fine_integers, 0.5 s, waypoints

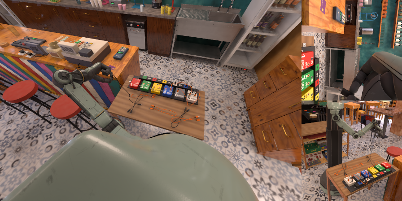R 327 542 345, 60 -55 -58, 72 69 10, 0, tips 23 41 129, 25 67 130, 8 54 79, -13 51 69. Base. Head 38 57. Camera 86 43 817, 44 34 -84, 61 -79 0
32708,54150,34477,9189,20113,-3454,0,2277,4130,12872,2466,6661,13041,812,5367,7858,-1337,5110,6922,0,0,0,6551,9881

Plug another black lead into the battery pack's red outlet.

34382,54442,42614,9152,20069,-3451,0,2286,4511,12682,2567,6359,12841,812,5367,7708,-1337,5085,6856,0,0,5,6526,9881
